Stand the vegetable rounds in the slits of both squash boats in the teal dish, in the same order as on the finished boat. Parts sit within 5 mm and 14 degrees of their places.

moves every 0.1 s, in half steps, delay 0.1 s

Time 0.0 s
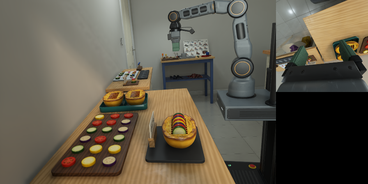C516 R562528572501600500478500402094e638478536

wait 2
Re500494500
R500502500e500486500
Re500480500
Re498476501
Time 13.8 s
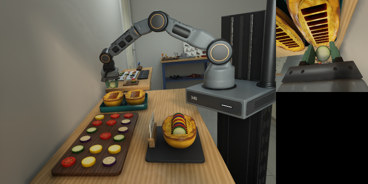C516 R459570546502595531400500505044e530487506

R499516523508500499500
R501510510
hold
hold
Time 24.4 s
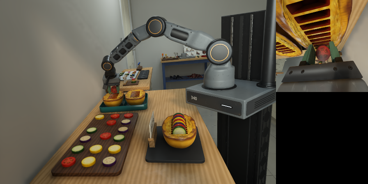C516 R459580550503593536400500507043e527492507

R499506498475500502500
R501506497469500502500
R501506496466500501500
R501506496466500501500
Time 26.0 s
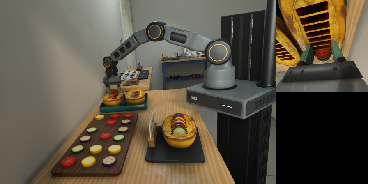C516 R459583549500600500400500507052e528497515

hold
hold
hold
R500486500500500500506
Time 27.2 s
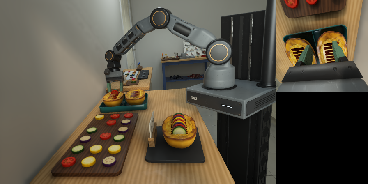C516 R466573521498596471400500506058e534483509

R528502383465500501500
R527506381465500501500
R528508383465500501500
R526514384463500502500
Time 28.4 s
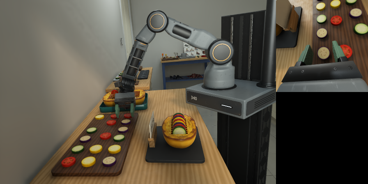C516 R480586463494555417400500507058e527486496

hold
hold
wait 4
R499512498
R501524496500500500497
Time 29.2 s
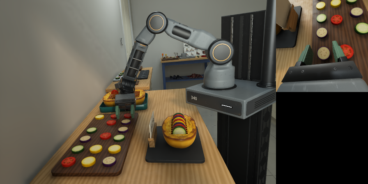C516 R480586462494555416400500507058e527488496

R501526496
R499520498
R500510500
hold
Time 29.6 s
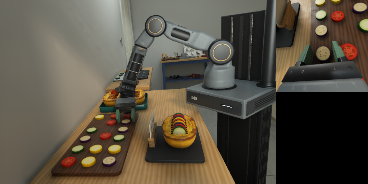C516 R480591462494554416400500506058e525491496

R500502500499500498497
hold
R500502500502500499497
hold
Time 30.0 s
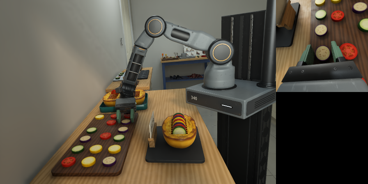C516 R480591462494554416400500506052e525492496

R502502499499500498497
hold
R500502500500500500497
hold
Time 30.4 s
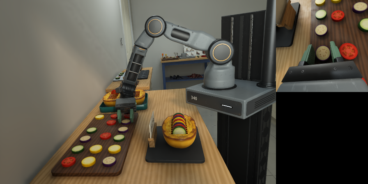C516 R480591462494554416400500506046e525492496

hold
R498488501512500498497
R497472505525500498500
R493448523537500498500
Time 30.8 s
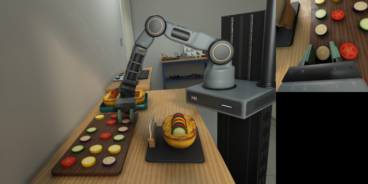C516 R479591462495557418400500506044e525490495

R488434551545500495500
R477434582549500496500
R473444606552500497500
R469458620552500497500
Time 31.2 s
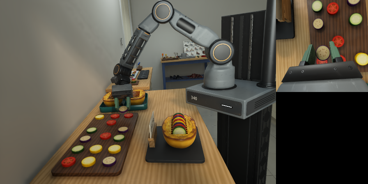C516 R477578473497580440400500506043e535476493

R468470629552500497500
R466482632552500497500
R467490634554500497500
R467498634554502497500
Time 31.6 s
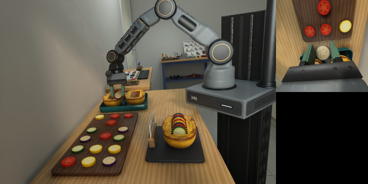C516 R470571500498597475400500506043e537473497

R468504635554502497500
R469510629551500495500
R473516615551500495500
R479520596547500497500
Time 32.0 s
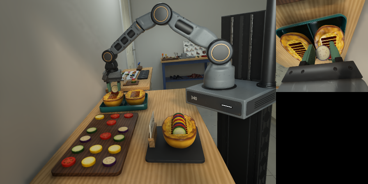C516 R463571528501599513400500506043e533480501

R484522573540500499500
R490522546525500500500
R496520525512500498500
R499512511
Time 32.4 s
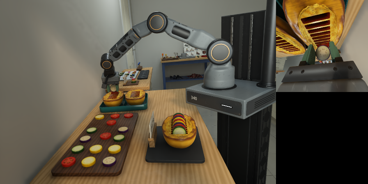C516 R459576544502592540400500506043e528488503

hold
hold
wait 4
R501500504498500501500
R500500506496500501500
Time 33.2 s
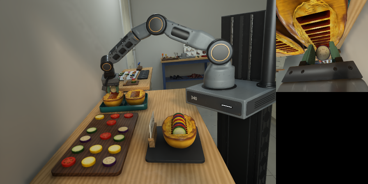C516 R459577546503591542400500506043e528489503

R500506506
R501512502
R500516500
R500516500497500499500
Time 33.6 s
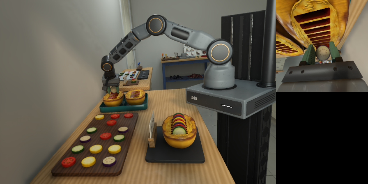C516 R459578547503591540400500507043e527490504

R499514498485500501500
R501508497471500501500
R501504497465500503500
R499506496463500504500
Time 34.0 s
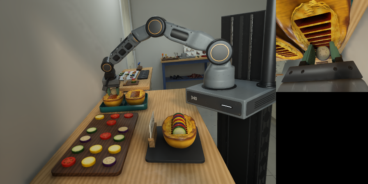C516 R459581546502595530400501507044e527492507

R499506496463500502500
R499508496466500501508
R499508498479500501500
R499508498
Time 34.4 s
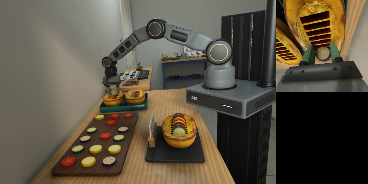C516 R459582545501600503400500507044e528495513

hold
hold
hold
hold
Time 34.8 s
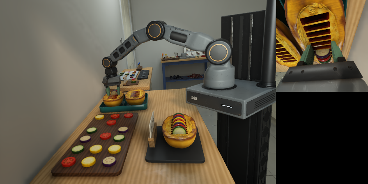C516 R459583545500600500400500507052e528496513

hold
hold
R500486500500500500506
R499472496496500501500
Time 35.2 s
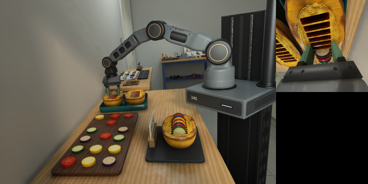C516 R459582545500600500400500507052e528496513

R494462470485500501500
R486458439473500501500
R476466409463500502500
R471482389457500504500
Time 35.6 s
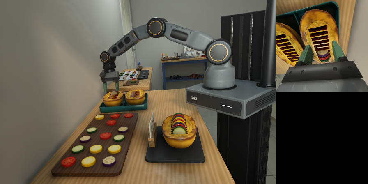C516 R457574536499599486400500507058e529493512

R468494380453500503500
R469502377450500502500
R469510382451500504500
R470518386451500504500
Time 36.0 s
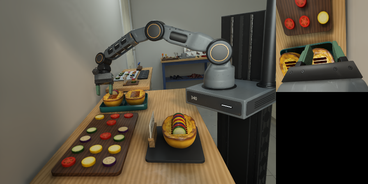C516 R451573513497590456400500507058e526496508

R473528395453500503500
R476538411453500503500
R485544436457500504500
R491546461463500502500
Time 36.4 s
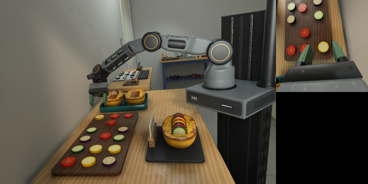C516 R444579489495566425400500506058e521508505

R496536480477500501500
R497526492490502501500
R499512498
R500506500500500500500
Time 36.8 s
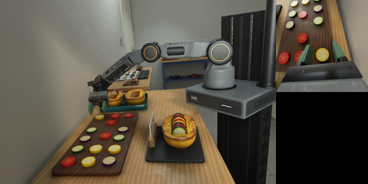C516 R443586485494554416400500507058e519521505

hold
R500500500
hold
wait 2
R504508501
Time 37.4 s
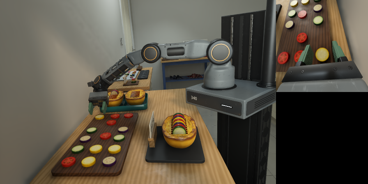C516 R443586485495554416400500506058e519522505

R509516503
R507516502
R503512501500500500497
R502514499500500500496
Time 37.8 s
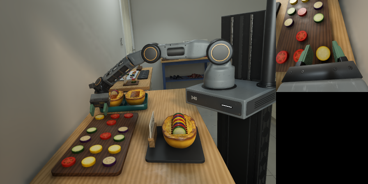C516 R445589485494554416400500507058e519522506

R500514500
R500510500
R500504500500500500497
hold
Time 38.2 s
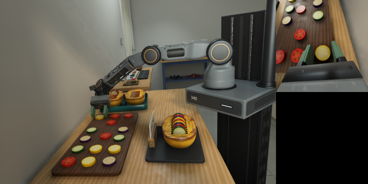C516 R445592485494554416400500507054e519524506

R500500500500500500497
hold
R500500500500500500497
hold
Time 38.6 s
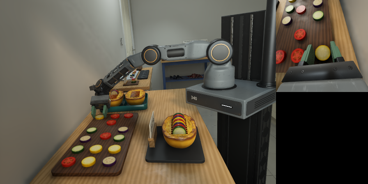C516 R445592485494554416400500507046e519524506

R500500500500500500497
hold
R500498500502500499500
R500490500510500499500
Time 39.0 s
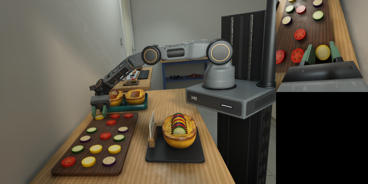C516 R445592485494554416400500507044e519524506

R500478500523500499500
R503458509537500498500
R507442521547500497500
R512438542549500496500
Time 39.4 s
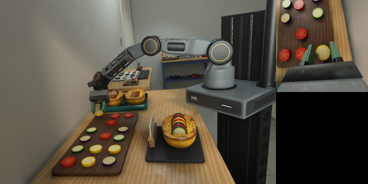C516 R445585487495571430400500507044e519513503

R515440564551500495500
R518454578551500495500
R521464586552500497500
R522476592552500497500
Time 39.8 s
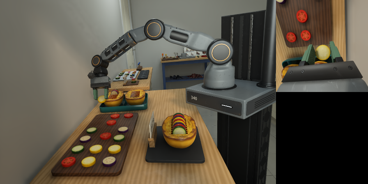C516 R449574501497592462400500507044e524495501

R524486597551500495500
R525496599551500495500
R522502598551500495500
R522510592551500495500
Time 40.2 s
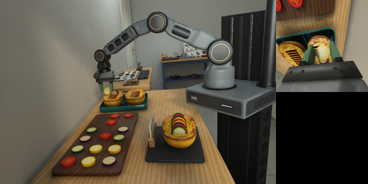C516 R454571522500600499400500507044e528487502

R522518583551500495500
R516522566547500497500
R511524551539500497500
R508524529525500498500
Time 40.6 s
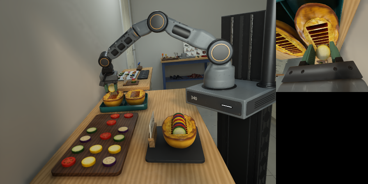C516 R458574539502594535400500507044e529487502

R504520513
hold
R501504502502500499500
hold
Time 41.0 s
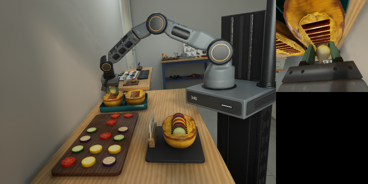C516 R459577542503591542400500506044e528489502

hold
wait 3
R501506504
R502512506
R500514506
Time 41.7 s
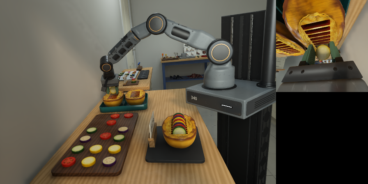C516 R459578542503591542400500506044e527489502

R499514503496502501500
R499512498484500501500
R501508497469500502500
R501506497463500502500
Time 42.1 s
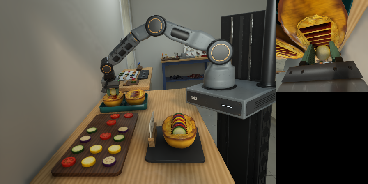C516 R459581543503592540400500507044e527491503

R499506496463500502500
R499506496463500502500
R499506498465500503508
R499504498478500503500
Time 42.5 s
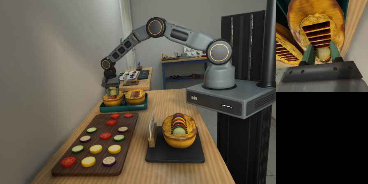C516 R459582542501600510400500507044e528493510

hold
hold
hold
hold
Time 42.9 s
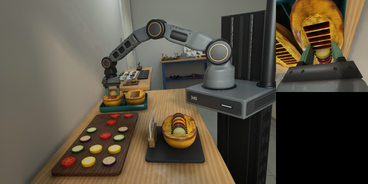C516 R459583542500600500400500507052e528494512

hold
hold
hold
hold
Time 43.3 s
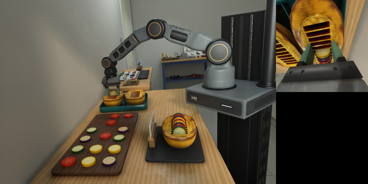C516 R459583542500600500400500507052e528494512

hold
hold
hold
hold
R502488499499500498506
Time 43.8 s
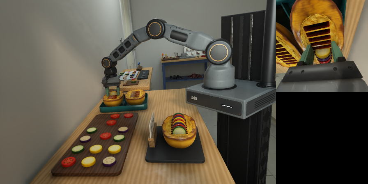C516 R459582542500600500400500507052e528494512

R503472495497500499500
R502462470488500502500
R504462435477500501500
R503468404469500502500
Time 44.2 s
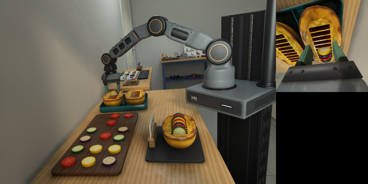C516 R459576537499600494400500507058e529491511

R507480382463500502500
R507490375459500503500
R507496375459500503500
R508502375458498501500
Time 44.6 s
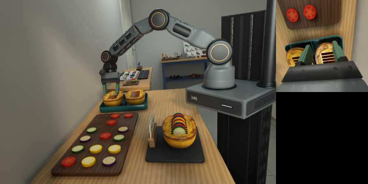C516 R460572512497594466400500507058e531484505

R508508375458498501500
R507514375458500501500
R508520379459500503500
R507528390459500503500
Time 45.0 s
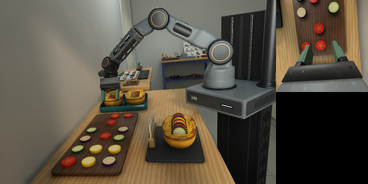C516 R462574484496580440400500507058e530484499

R506536405461500503500
R504542429463500502500
R503542453469500502500
R502536476482500502500
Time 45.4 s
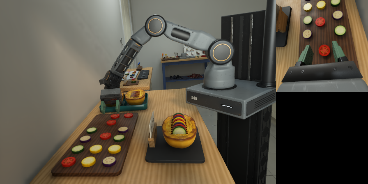C516 R463582466495560420400500506058e525491496

R501526491492500501500
R501512497
hold
hold
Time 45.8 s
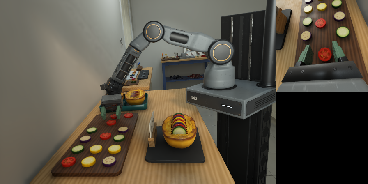C516 R463586464495554416400500506058e522497496

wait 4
R497508503
R493516504
R495518504
R498514501500500500497
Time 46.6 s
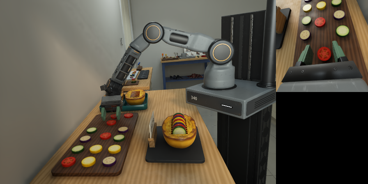C516 R463588464495555416400500506058e522499496

R500514500500500500496
R500514500
R500508500
hold
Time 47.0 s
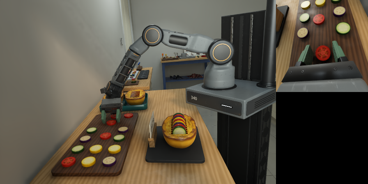C516 R462591464495555416400500506056e521501496

R500502500500500500497
hold
R500502500500500500497
hold
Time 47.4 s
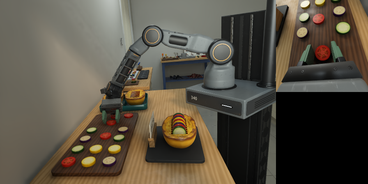C516 R462591464494554416400500506051e521502496

R501502497499500498497
hold
R502502499500500500497
hold
